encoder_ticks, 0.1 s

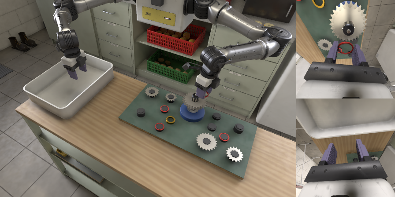R joints 84 29 -84 82 84 -92 -41, 602 -151 191, 0 0 -100, -100 -6 0, 55. L joints 64 75 -64 116 84 -93 -66, 427 409 187, 0 0 -100, -96 27 0, 40. Torso joints 332. Base. Camera 1103 520 813, -60 -35 -72, -50 87 0
3004,2382,1093,2987,3007,996,1585,55,2777,2906,1317,3371,3008,988,1293,40,332,0,0,2048

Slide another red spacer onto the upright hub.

3004,2381,1093,2986,3007,996,1586,55,2760,2888,1310,3412,2993,995,1350,29,332,0,0,2048
